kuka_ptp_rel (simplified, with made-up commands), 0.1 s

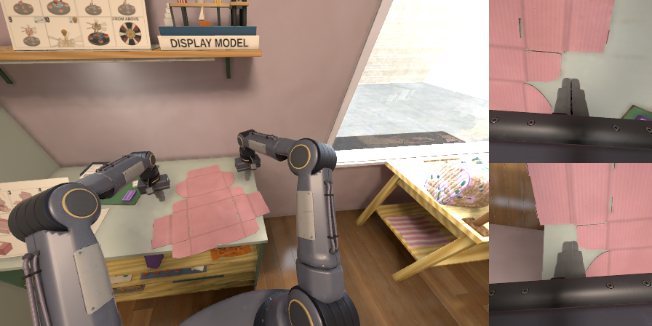R joints 1 47 8 65 -27 72 13, 598 -214 127, -1 0 -100, -2 100 0, 0. L joints -4 52 0 61 -21 69 13, 616 193 100, 0 0 -100, -2 100 0, 0. Torso joints 544. Base. Head -18 40. Camera 57 -26 707, 73 -23 -65, -30 -95 0

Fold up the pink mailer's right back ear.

R: PTP_REL {A1 0.02, A2 0.87, A3 -0.08, A4 -0.90, A5 -0.02, A6 -0.04, A7 -0.16}
L: PTP_REL {A1 -0.01, A2 -0.06, A3 -0.01, A4 0.10, A5 0.00, A6 -0.05, A7 0.02}
L: GRIP(0.1)
